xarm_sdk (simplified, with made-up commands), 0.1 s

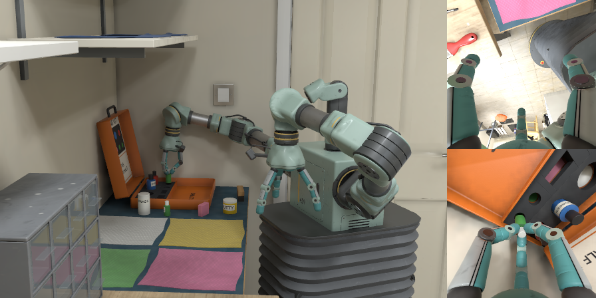R 358 -727 78, 11 -4 -99, 96 -27 11, 9, tips 0 -12 146, 11 7 147, -11 6 147. L 301 231 224, 0 0 -100, -17 -99 0, 142, tips 0 82 147, 71 -41 147, -71 -41 147. Base. Camera 889 1431 643, -33 -92 -21, -94 33 0
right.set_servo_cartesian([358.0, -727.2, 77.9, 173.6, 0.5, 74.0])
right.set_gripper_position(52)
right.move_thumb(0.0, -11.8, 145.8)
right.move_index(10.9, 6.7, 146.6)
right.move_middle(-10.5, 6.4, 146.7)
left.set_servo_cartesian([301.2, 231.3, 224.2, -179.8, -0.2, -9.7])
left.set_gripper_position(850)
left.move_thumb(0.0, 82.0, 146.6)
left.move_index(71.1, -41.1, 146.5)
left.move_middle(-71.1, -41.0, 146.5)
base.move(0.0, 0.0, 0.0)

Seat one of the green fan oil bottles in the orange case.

right.set_servo_cartesian([357.6, -727.1, 72.3, 173.6, 0.5, 74.0])
right.set_gripper_position(0)
right.move_thumb(0.0, 0.3, 139.8)
right.move_index(-10.9, -4.4, 131.6)
right.move_middle(11.4, -4.7, 131.8)
base.move(0.1, -0.1, 0.0)
